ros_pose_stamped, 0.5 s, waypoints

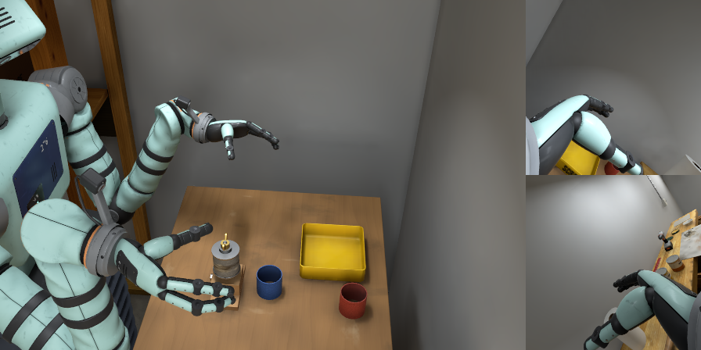R 475 -348 461, 92 38 -7, 37 -92 -13, 81, tips 13 -10 103, 18 89 104, 3 90 105. L 469 138 284, 56 -82 -10, -83 -56 1, 81, tips 13 10 103, 18 -89 104, 3 -89 105. Base. Camera 578 -835 965, -7 79 -61, 100 9 -1
right_pose: {position: {x: 0.4747, y: -0.3481, z: 0.4614}, orientation: {x: -0.725, y: -0.096, z: -0.658, w: 0.178}}
right_gripper: {position: 0.0806}
right_thumb: {thumb_x: 0.0126, thumb_y: -0.0103, thumb_z: 0.1033}
right_index: {index_x: 0.0178, index_y: 0.0890, index_z: 0.1043}
right_middle: {middle_x: 0.0034, middle_y: 0.0896, middle_z: 0.1053}
left_pose: {position: {x: 0.4686, y: 0.1375, z: 0.2837}, orientation: {x: 0.657, y: -0.346, z: 0.590, w: 0.317}}
left_gripper: {position: 0.0806}
left_thumb: {thumb_x: 0.0127, thumb_y: 0.0103, thumb_z: 0.1033}
left_index: {index_x: 0.0178, index_y: -0.0890, index_z: 0.1043}
left_middle: {middle_x: 0.0034, middle_y: -0.0895, middle_z: 0.1053}
base: {forward: 0.0000, left: 0.0000, turn_left: 0.000}

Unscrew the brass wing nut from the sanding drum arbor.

right_pose: {position: {x: 0.4749, y: -0.3481, z: 0.4616}, orientation: {x: -0.725, y: -0.096, z: -0.659, w: 0.177}}
left_pose: {position: {x: 0.4677, y: 0.1368, z: 0.2623}, orientation: {x: 0.656, y: -0.346, z: 0.591, w: 0.317}}
